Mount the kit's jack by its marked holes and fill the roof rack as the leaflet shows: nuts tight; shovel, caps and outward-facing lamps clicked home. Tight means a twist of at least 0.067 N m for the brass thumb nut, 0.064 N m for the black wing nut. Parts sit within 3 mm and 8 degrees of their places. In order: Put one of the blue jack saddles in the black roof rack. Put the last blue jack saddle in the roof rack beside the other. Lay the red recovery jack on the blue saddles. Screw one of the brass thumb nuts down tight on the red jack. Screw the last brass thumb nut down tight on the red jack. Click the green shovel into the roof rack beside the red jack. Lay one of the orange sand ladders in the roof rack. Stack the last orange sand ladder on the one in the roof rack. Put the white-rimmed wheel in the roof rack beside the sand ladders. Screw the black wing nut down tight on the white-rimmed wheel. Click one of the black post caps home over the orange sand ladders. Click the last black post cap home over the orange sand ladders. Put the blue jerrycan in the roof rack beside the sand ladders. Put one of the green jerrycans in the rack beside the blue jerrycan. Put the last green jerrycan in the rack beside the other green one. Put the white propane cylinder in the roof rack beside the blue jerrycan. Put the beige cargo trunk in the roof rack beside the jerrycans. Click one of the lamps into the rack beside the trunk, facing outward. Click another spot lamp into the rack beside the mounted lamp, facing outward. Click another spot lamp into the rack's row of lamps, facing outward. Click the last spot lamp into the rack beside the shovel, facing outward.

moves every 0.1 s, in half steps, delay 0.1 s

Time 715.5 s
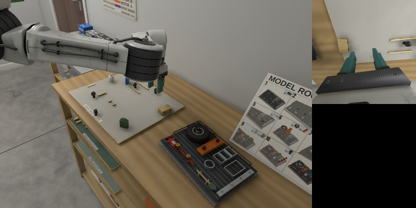C536 R498637467500600500431500573050e490562383

R408502608500560500500e484526606
R409502609501560498500e477522608
R408504608501560498500e470518610
R412504603502558501500e463520606
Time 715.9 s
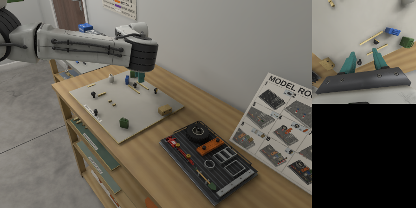C536 R478638490500600499469501595050e487566406

R432504581502546501500e467516580
R455504551501530498500
R479504524501514498500
hold
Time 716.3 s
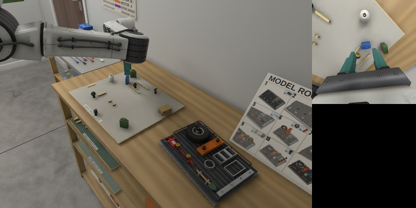C536 R463639507500600500502500600050e480569423

hold
R500498500500500500500
hold
hold
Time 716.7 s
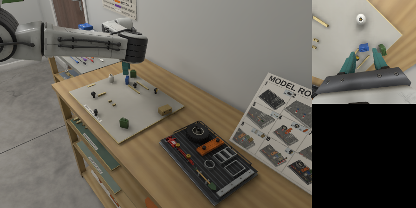C536 R462639508500600500504500600050e479570424

R501500498
hold
hold
hold
R500512500
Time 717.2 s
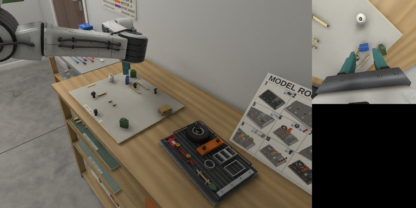C536 R462639508500600500504500600050e479570424

R500524500500498500500
R500532500
R500532500
R500534500
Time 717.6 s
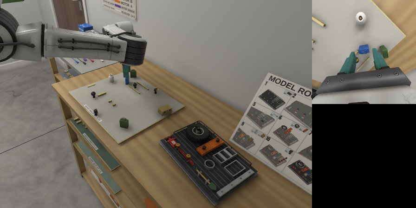C536 R462644508500600500503500600050e478572424

R500530500e495512503
R500522500e497506500
R501514498500500500480e498504499
R501510498
